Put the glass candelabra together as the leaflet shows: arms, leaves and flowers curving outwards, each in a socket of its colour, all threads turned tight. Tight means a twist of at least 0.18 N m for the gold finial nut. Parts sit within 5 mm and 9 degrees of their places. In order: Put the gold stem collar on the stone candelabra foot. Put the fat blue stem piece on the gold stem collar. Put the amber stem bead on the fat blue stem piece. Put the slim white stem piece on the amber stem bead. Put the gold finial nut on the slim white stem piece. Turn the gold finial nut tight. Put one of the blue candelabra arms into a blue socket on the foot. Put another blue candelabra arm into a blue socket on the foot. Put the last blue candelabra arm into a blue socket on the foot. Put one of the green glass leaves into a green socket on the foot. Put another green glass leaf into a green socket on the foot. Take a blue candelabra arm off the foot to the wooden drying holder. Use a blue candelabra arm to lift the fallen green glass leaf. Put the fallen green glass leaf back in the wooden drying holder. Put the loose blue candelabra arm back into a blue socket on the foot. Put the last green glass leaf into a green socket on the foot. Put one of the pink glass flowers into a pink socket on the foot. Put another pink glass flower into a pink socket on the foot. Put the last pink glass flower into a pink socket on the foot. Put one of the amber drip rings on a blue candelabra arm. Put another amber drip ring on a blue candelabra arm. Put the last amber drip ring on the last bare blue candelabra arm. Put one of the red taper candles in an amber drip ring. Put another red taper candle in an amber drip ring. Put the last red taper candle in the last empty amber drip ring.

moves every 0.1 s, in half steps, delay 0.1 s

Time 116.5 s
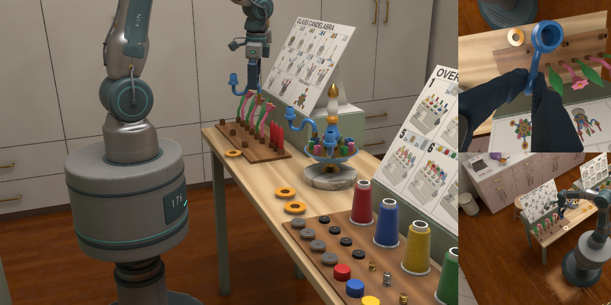C521 R519589622494599508534494594012e448480580

R566468419499592498500
R571470421499592496500
R576476424497590497500
R583480426497590497500
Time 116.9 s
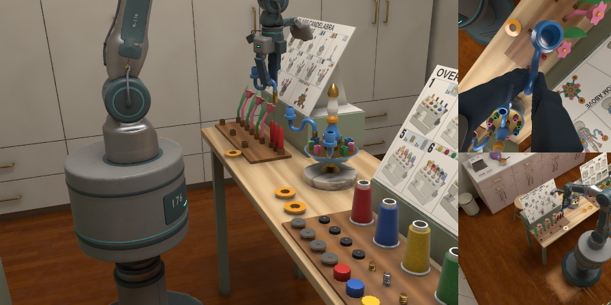C521 R534584606501599510584494554012e450480576

R588486429495590497500
R593492432495590497500
R594498436496590499500
R594506438496590499500
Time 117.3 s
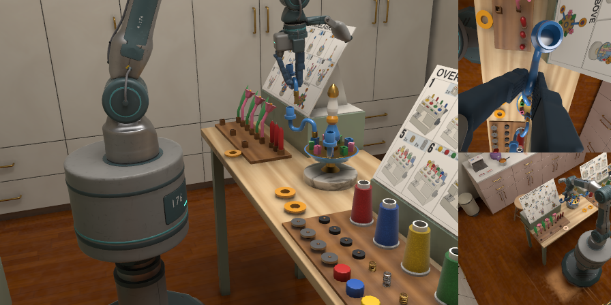C521 R550582593506600507600494501012e457482575

R591514439496592501500
R588524437496592501500
R579532436499590502500
R569540436501588502500
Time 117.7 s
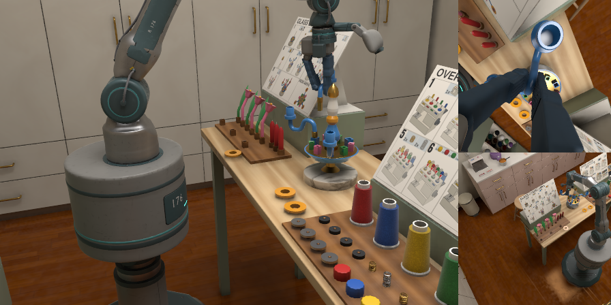C521 R570587578506600501575497434012e476491572

R553544439502580501500
R536546446502570499500
R521536458502552499500
R511524472501534498500
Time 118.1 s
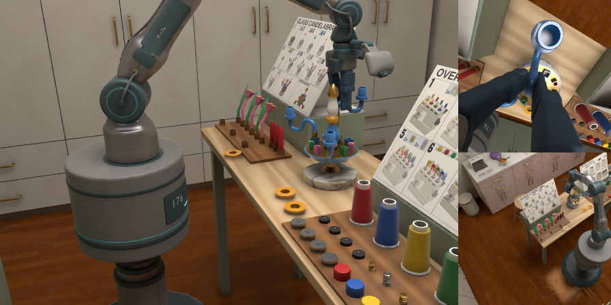C521 R578596567505600501534499406012e486497568

R502512485501516498500
hold
R498496499500500500500
hold
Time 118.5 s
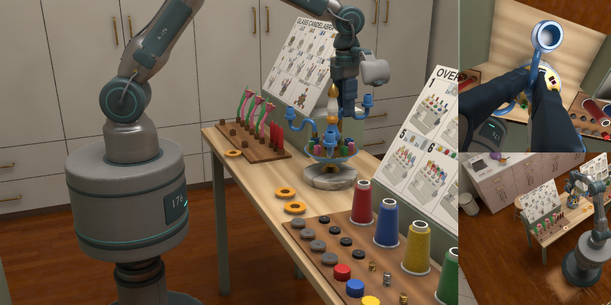C521 R579598565506600501527499404012e487498567

hold
R506498492
R516500483
R524502474498502501500
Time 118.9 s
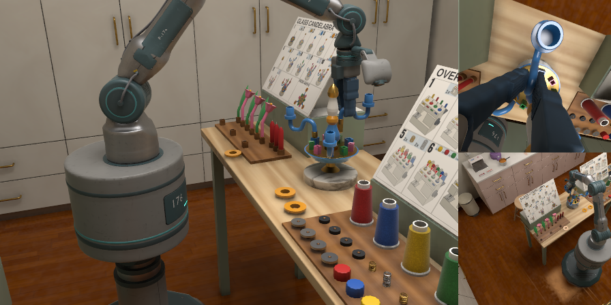C521 R581598564505600501528499404012e488499567

R525504472
R517506480
R507508490
R501508496
